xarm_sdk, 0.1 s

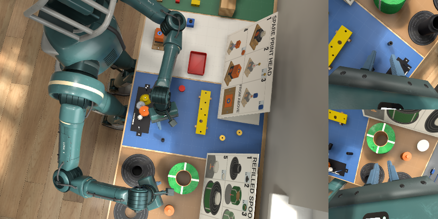R 378 -488 173, 29 17 -94, 50 -87 0, 24. L 360 -231 104, 15 -35 -93, -91 -42 1, 40. Base. Camera 382 -445 1368, -3 22 -98, 99 16 1
right.set_servo_cartesian([378.3, -488.4, 173.0, -179.8, -19.9, 29.8])
right.set_gripper_position(184)
left.set_servo_cartesian([360.0, -230.9, 103.9, 179.7, -22.3, -65.1])
left.set_gripper_position(311)
base.move(0.0, 0.0, 0.0)

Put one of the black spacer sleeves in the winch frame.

right.set_servo_cartesian([378.4, -488.3, 172.2, -179.9, -19.9, 29.9])
left.set_servo_cartesian([359.3, -274.4, 89.9, 179.5, -22.8, -68.1])
base.move(-0.1, -0.2, 0.0)
